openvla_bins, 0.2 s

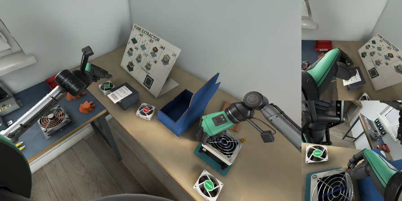R 217 153 569, 1 65 76, -99 12 -10, 4, tips 13 36 124, 24 56 126, 7 55 123, -10 41 66, -22 39 60. L -188 -115 638, 57 3 82, 68 55 -49, 8, tips 15 -31 124, 15 -63 125, 7 -44 75, -10 -40 66, -21 -39 60. Base. Head 15 48. Camera 651, 0 -66 -75

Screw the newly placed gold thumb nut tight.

128 129 129 128 158 163 12 128 128 128 128 128 128 128 129 128 128 128 128 128 128 128 128 128 128 128 128 128 21 128 128 128 128 128 128 128 128 128 128 128 128 128 128 128 128 128 128 128 128
